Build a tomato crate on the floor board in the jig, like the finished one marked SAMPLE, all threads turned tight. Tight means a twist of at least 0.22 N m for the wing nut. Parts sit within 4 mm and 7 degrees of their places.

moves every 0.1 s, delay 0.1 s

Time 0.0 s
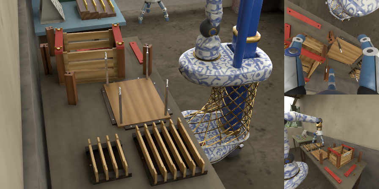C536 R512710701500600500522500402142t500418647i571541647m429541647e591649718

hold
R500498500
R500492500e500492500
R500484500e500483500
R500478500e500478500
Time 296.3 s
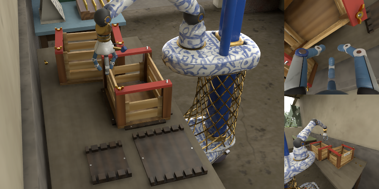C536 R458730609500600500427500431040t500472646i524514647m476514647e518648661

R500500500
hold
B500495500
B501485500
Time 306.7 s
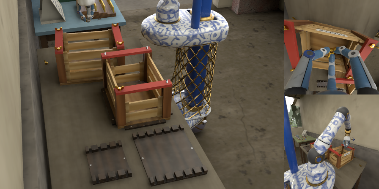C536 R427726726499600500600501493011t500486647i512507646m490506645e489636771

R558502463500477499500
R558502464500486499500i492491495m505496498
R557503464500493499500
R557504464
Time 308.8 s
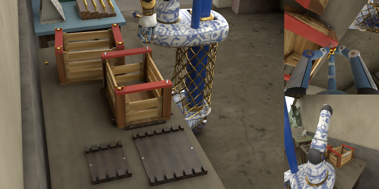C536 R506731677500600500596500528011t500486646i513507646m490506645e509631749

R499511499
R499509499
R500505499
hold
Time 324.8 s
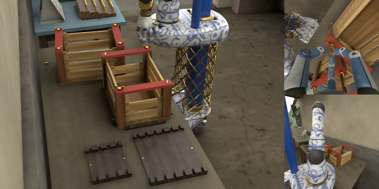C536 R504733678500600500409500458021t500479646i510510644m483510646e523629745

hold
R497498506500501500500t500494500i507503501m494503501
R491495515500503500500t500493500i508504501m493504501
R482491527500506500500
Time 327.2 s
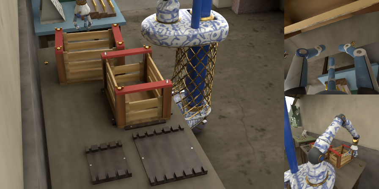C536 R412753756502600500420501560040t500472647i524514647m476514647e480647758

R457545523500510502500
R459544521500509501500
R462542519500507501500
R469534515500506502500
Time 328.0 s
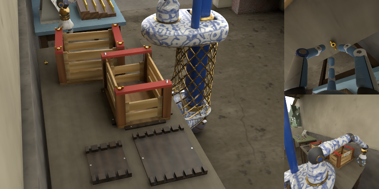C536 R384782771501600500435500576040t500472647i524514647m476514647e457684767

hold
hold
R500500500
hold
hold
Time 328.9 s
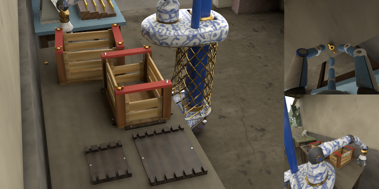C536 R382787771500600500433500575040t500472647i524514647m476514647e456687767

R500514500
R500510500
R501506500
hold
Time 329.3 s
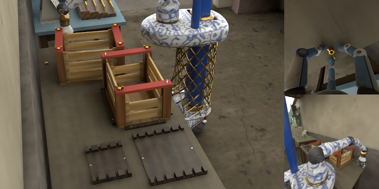C536 R382792771500600500433500575040t500472647i524514647m476514647e455692767

hold
R500502500t500503500i497498500m503498500
Rt500505500i495497500m505497500
Rt500506500
Rt500506500i495497500m505497500
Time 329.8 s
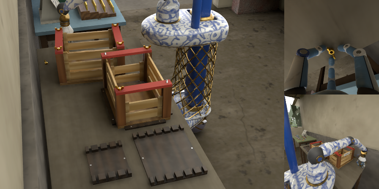C536 R382792771500600500433500575036t500475647i523513647m478513647e455692767

Rt500506500i495497500m505497500
Rt500506500i495497500m505497500
Rt500506500i495497500m505497500
Rt500506500i495497500m505497500
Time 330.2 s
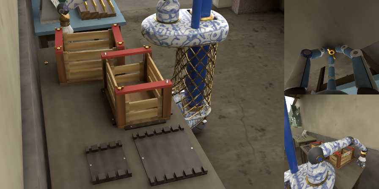C536 R382792771500600500433500575022t500482647i517510647m483509647e455692767

Rt500506500i495497500m505497500
Rt500505500i497498500m505497500
Rt500503498i496498498m503499498
Rt500506496i492495495m507496495
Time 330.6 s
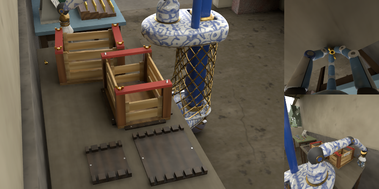C536 R382792771500600500433500575013t500487648i514508648m487507648e455692767

Rt500509495i487493493m511494493
hold
Rt500508496i489493494
hold
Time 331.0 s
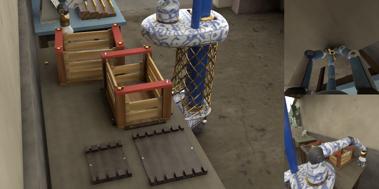C536 R382792771500600500433500575011t500488646i513508646m488506646e455692767

Rm511495494
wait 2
R504491498500497500500
R508478494500493500500
R515463486500488500500
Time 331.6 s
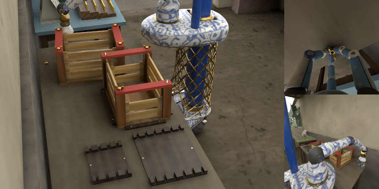C536 R383791771500600500432500573011t500488646i513507646m488506646e455690767

R523454480500484499500
R528448475500481499500
R529446474501479499500
R530445473501478499500
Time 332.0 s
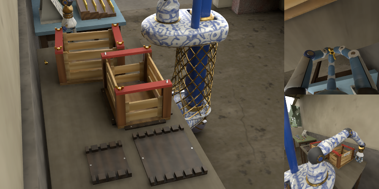C536 R391773763499600500417499556011t500488646i513507646m488506646e463669762

R530445473500480499500
R531446471500481499500
R532448469500480498500
R534452466500478498500i488494494m511496495
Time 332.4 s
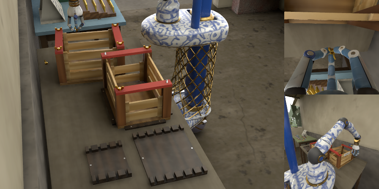C536 R404749751498600500404498529011t500488646i513507646m488506646e477649759

R536457463500477499500
R538466459501473499500
R540476454501470499500
R542487450500472499500
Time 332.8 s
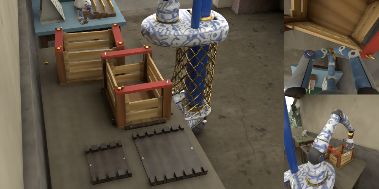C536 R420731735499600500400499493011t500488646i513508646m488507646e492637758

R544495450500475499500
R546499452500477499500
R548500454500477499500
R550500455500475499500
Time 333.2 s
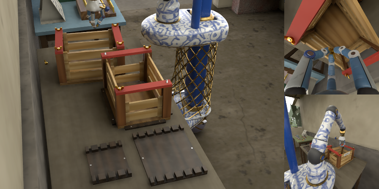C536 R438728714499600500410499456011t500488646i513508646m488507646e501632755

R550500455500474499500
R547499453500475499500
R545499452500477499500
R542500452500480499500
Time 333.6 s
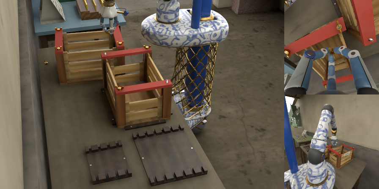C536 R460728694499600500433500426011t500488646i513508646m488507646e508631750

R537500455499483500500
R528500465499488500500e506506482
R518500478499492499500
R509500489499496499500
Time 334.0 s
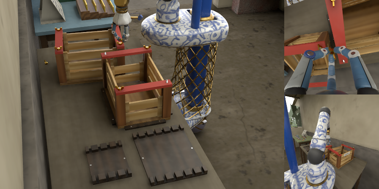C536 R475728675499600500454500411011t500488646i513508646m488507646e510634742

hold
hold
Rt500507497i488494494m512496494
hold
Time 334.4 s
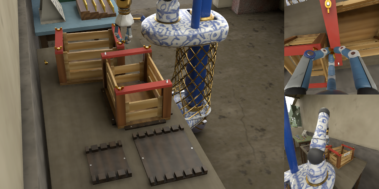C536 R478728672500600500457500410011t500488646i513508646m488507646e511635740

B499504500
B498511500
B498519500
B497527500
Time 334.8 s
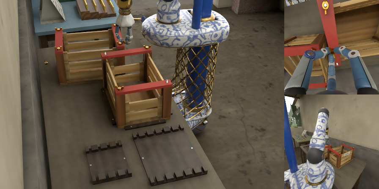C536 R479728670500600499457499410011t500488646i513508646m488507646e512634738

B496533500
B495537500
B495540500
B494542500
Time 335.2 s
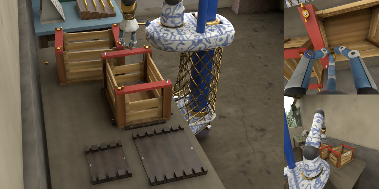C536 R485728656500600499457499410011t500488646i513508646m488507646e517634726

B494541500
B495539500
B496536501
B496531500
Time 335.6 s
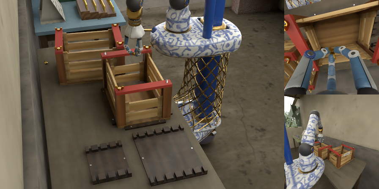C536 R492728640500600499457500410011t500488646i513508646m488507646e524634710

B497524500
B498516500
B499508500
hold
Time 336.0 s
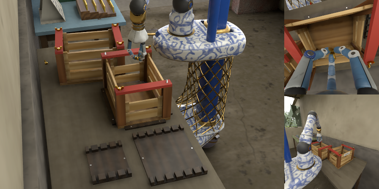C536 R495728631500600500457500410011t500488646i513508646m488507646e528634700

hold
hold
hold
R507500493500496500500
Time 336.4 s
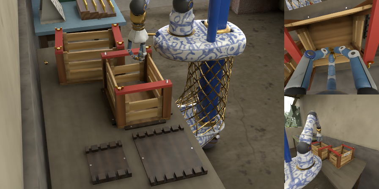C536 R495728631500600499457500410011t500488646i513508646m488507646e528634699

R515501485500491500500
R526503474500485500500
R533503467500480500500
R539503461500477500500
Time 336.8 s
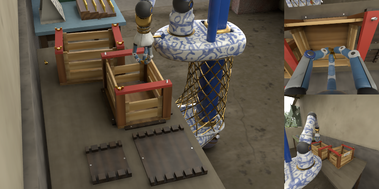C536 R503729623500600500473500404011t500488646i513508646m488507646e529636696

R541504459500476501500
R540504460500477500500
R536503465499479500500
R527502474499484500500
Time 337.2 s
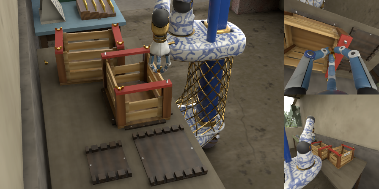C536 R520730606500600501508501400011t500488646i513508646m488507646e531644684

R518501483499490500500
R508501492499495500500
R502500498
Rt500506497m512496494
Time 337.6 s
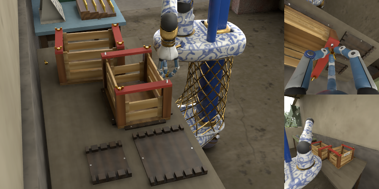C536 R527731599500600500521500402011t500488646i513508646m488507646e533649678

hold
R500500500
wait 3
R501505502
R502510503
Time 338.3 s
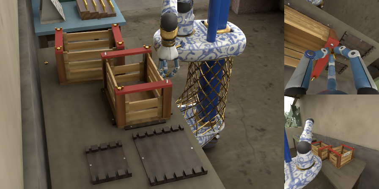C536 R527731599500600499521499402011t500488646i513508646m488507646e533648678

R501511502
R500509501
R500506501
hold
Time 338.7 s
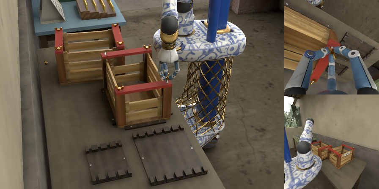C536 R527735600500600500521500402011t500488646i513508646m488507646e533649678

hold
hold
R500500500
R500501499
R501502499
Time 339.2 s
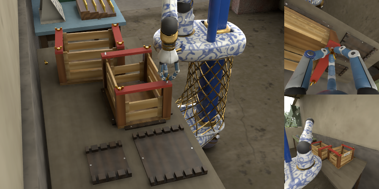C536 R527736600500600499521499402011t500488646i513508646m488507646e533649678

R501502500
R501502501i487494493
R500502502
R500502502
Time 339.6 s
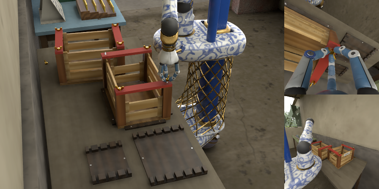C536 R527737600500600499521499402011t500488646i513508646m488507646e533649678

R499502501
hold
R499501500
R499501499
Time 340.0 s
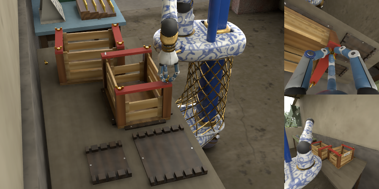C536 R527738600500600499521499402011t500488646i513508646m488507646e533649678

R500502499
hold
R500502500
hold
R500502501t501505498m512497494
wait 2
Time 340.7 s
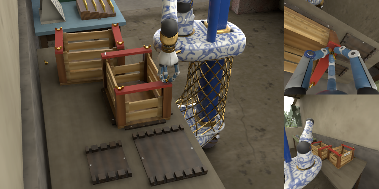C536 R527738600500600499521499402011t500488646i512508646m488507646e533650677

R500500500
hold
hold
hold
R500500500
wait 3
Rt500504498i491495495m509498496
Rt500501500i497499499m503499499
Rt500499500i501500500m499500500
Rt500498500i501501500m499501500
Rt500498500i501501500m499501500
Rt500497500i502501500m498502500
Rt500493500i505503500m494504500
Rt500488500i510505500m488507500
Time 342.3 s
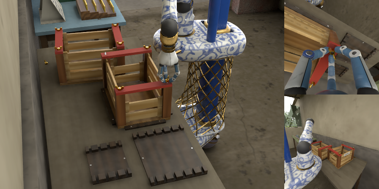C536 R527738600500600499521499402018t500484647i515510647m485508646e533650677

Rt500488500i509505500
Ri506503500m494504500
hold
hold
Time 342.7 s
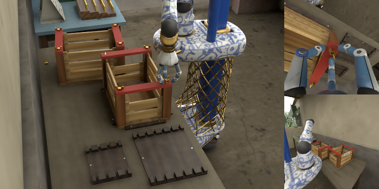C536 R527738600500600499521499402042t500471647i525515647m475515646e533650677

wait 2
R499498494501498500500
R500497489501495500500
R509498493501494500500
R517499498500494500500
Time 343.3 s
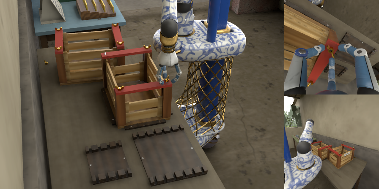C536 R527738598500600500524500403042t500471647i525515647m475515646e533652675

R519500494500494500500
R516500487500494500500
R508501482500495500500
R498500482499495500500
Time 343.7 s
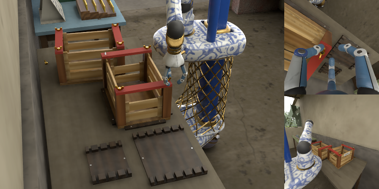C536 R534738595500600501533501406044t500469647i525515647m475515646e536654673

R489500486499494500500t500504499
R482500492499494500500t500505499
R480501502500494500500
R483500511500494500500
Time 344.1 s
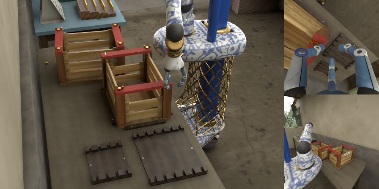C536 R531738589500600501540500409042t500471647i525515647m475515646e535660669

R491500518500494500500
R499501522500494500500t500496501
R509500519500494500500t500494501
R518500513500494500500t500494501
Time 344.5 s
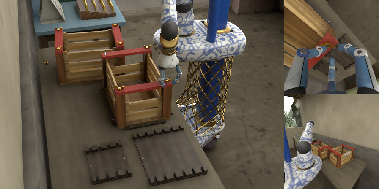C536 R527738595500600500548500412039t500476645i525515647m475515646e532655673

R521500503500495500500t500495501
R520500494500495500500t500497501
R514500486500494499500
R506500483500494499500t500502500
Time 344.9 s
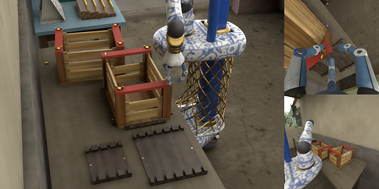C536 R534738597500600500555500417045t500467647i525515647m475515646e534652675

R496500483500494500500t500505499
R487501486500494501500t500506499
R478501493499494501500t500506499
R478501503499494500500
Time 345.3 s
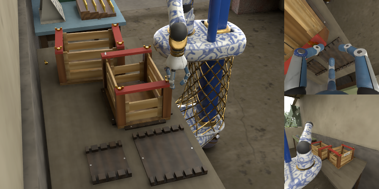C536 R535738590500600501563501422043t500469647i525515647m475515646e535659669

R484500514500494500500
R491500520500494500500
R501500521500494500500t500495501
R511500519500494500500t500494501
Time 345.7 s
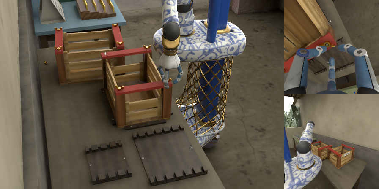C536 R528738594500600500569500428039t500476646i525515647m475515646e531655673

R518500511500495500500t500495501
R520500503501495500500t500497501
R518500493501494500500
R513500485500494500500t500502500
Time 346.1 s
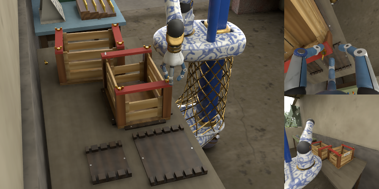C536 R534738599500600500575500434044t500468647i525515647m475515646e532651676

R503500482500495499500t500504499
R495500483500495499500t500506499
R484500487499494500500t500506498
R480501495499493500500t500503499
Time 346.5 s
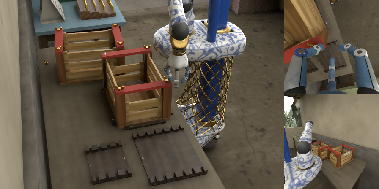C536 R537738593500600501580500440043t500469647i525515647m475515646e534657671

R480500505499493501500
R484501514500494501500
R492501520500494500500t500495501
R501501522500494500500t500494502
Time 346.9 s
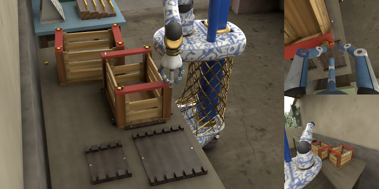C536 R530738594500600500585500448038t500476645i525515647m475515646e531656673

R512500518500495500500t500494502
R519499511500495500500
R519500501501494499500t500498500
R517500492501494499500t500501500
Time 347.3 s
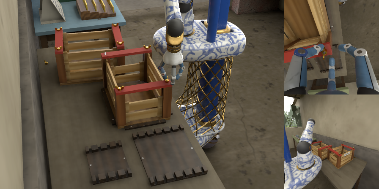C536 R534738601499600500589500455044t500468647i525515647m475515646e531650678

R511501485500495500500
R503500482500495500500t500505499
R491500483500494500500t500506499
R482501486499493500500
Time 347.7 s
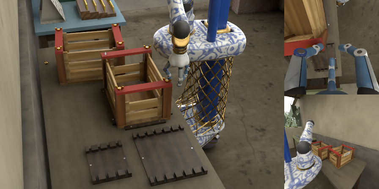C536 R539738597500600501593500463044t500468647i525515647m475515646e533654674

R480501497499493500500t500502499
R480501508500494500500t500499500
R485500516500494500500t500496501
R491500519500495500500t500494502
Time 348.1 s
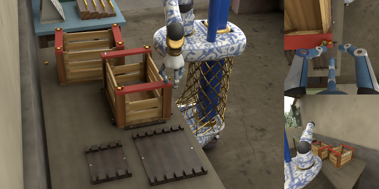C536 R532739594500600501596500472038t500477645i525515647m475515646e530656673

R496500510500497500500t500493502
R497500497t500495501
R498500493t500497501
Rt500501500
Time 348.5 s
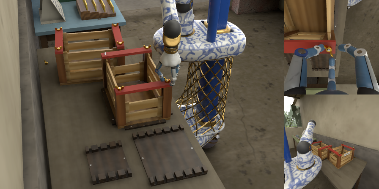C536 R530739598500600500597500476043t500470647i525515647m475515646e528654676

hold
hold
R498500500t500503500i498498500m502499500
R498500501t500505500i496497500m504498500
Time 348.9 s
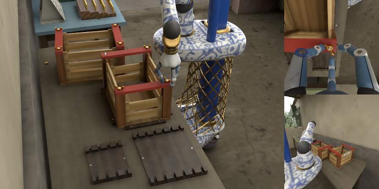C536 R530739597500600500597500476042t500471647i525515647m475515646e528655675

R498500501t500505500i496497500
R498499501t500505500i495498500m504498500
R498499501t500505500i496498500m504498500
Rt500501500i499500500m501499500
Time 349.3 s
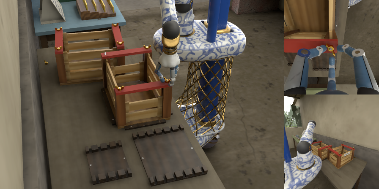C536 R529739597500600500597500476032t500476647i521512647m479513646e527655675

R499500500t500506498i493496497m506496498
R499500500t500501500i499499500m501499500
Rt500503499i496498499m503498499
Rt500498501i502501501m499500501
